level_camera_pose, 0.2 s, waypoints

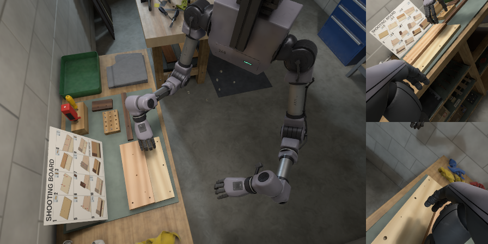R -153 979 451, 0 100 0, 36 0 -93, 88, tips 15 -5 124, 25 98 126, 5 99 126, -15 98 122, -38 95 107. L 230 948 199, 0 100 0, 100 0 -9, 88, tips 15 5 124, 25 -98 126, 5 -98 125, -15 -99 122, -38 -94 107. Base. Camera 1109, 2 87 49, 100 -2 0
R462745363500600500536500407088t500500500i500500500m500500500r500500500l500500500 L558737300500600500600500491088t500500500i500500500m500500500r500500500l500500500 B500500500

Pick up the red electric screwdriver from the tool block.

R457742364500600500529500404082t500505500i500496500m500496500r500495500l501495502 Lt501499500i500501500l499497499
